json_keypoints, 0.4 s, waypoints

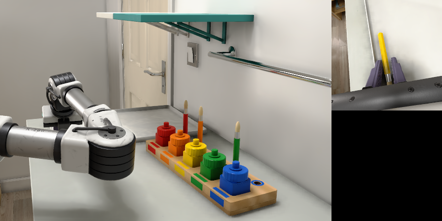R 513 322 22, 0 59 -81, 100 -2 -2, 22. Base. Camera 414 -840 402, 35 90 -26, 93 -36 1
{"arm": {"points": [513.2, 251.1, 118.4, 491.8, 322.5, 22.1, 533.8, 321.8, 21.4]}, "base": [0.0, 0.0, 0.000]}

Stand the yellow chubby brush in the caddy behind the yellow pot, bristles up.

{"arm": {"points": [513.3, 251.1, 118.4, 499.4, 322.4, 21.9, 526.4, 322.0, 21.4]}}
